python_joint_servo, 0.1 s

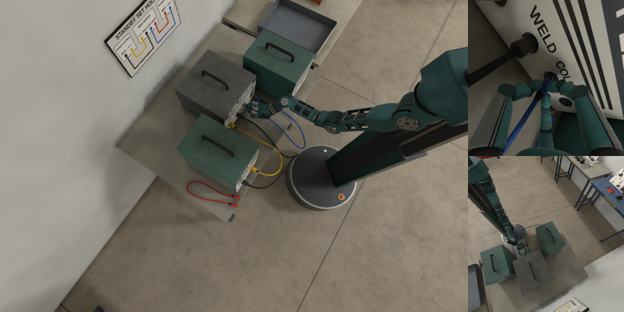R joints 49 24 61 43 -58 24, 531 -406 869, 60 -62 -51, -44 -79 43, 13, tips 0 -16 153, 8 5 150, -17 10 152. Torso joints 739. Base. Camera 735 234 2102, -4 -29 -96, -98 22 -3
arm.servo_j([0.850, 0.414, 1.067, 0.753, -1.021, 0.418])
arm.gripper.move(0.013)
arm.move_thumb(0.000, -0.016, 0.153)
arm.move_index(0.008, 0.005, 0.150)
arm.move_middle(-0.017, 0.010, 0.152)
torso.move(0.739)
base.move(0.000, 0.000, 0.000)

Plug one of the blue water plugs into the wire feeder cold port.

arm.servo_j([0.850, 0.422, 1.045, 0.765, -0.999, 0.393])
arm.gripper.move(0.000)
arm.move_thumb(-0.001, -0.002, 0.145)
arm.move_index(0.003, 0.002, 0.147)
arm.move_middle(0.000, -0.005, 0.142)
